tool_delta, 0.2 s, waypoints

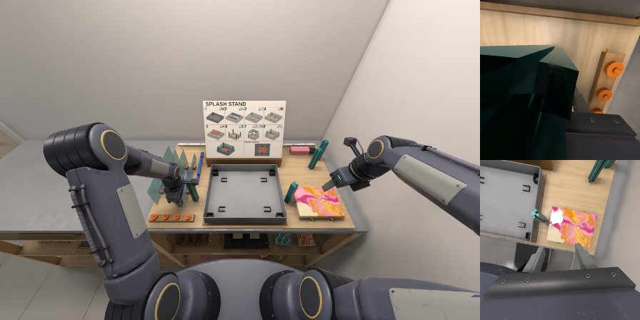R 330 470 316, -7 97 25, 96 0 26, 60. L -285 700 385, -4 100 0, 0 0 -100, 43. Base. Head 0 47. Camera 731, 0 73 68, 100 0 0

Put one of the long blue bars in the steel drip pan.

R500500500 L500500489500500500491 B500500500
